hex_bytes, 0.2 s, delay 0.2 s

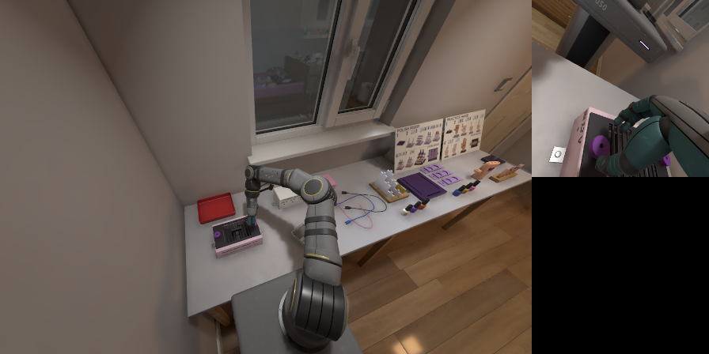R -55 697 441, 0 100 1, -18 1 -98, 45, tips 13 11 105, 20 68 106, 5 68 105. Base. Camera 820, 0 70 72, 100 0 0

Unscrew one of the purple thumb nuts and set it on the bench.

8047FD87280080080094080084F7F98007C57FA8007CE7FA800800800
